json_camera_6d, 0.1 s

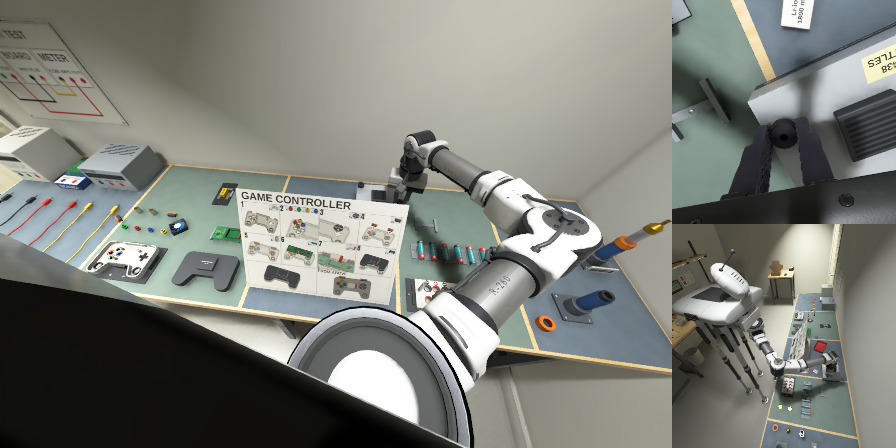R 223 -80 780, -1 59 81, -96 -23 16, 23. Base. Head 21 54. Camera 656, 0 -59 -80
{"arm": {"position": [0.223, -0.080, 0.780], "rotation": [-0.284, 0.773, -0.568, -0.959, -0.232, 0.164], "gripper": 0.023}, "base": [0.000, 0.000, 0.000], "head": [0.358, 0.934]}

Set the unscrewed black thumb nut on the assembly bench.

{"arm": {"position": [0.223, -0.081, 0.777], "rotation": [-0.234, 0.784, -0.575, -0.972, -0.191, 0.134], "gripper": 0.013}, "base": [0.000, 0.000, 0.000], "head": [0.358, 0.934]}
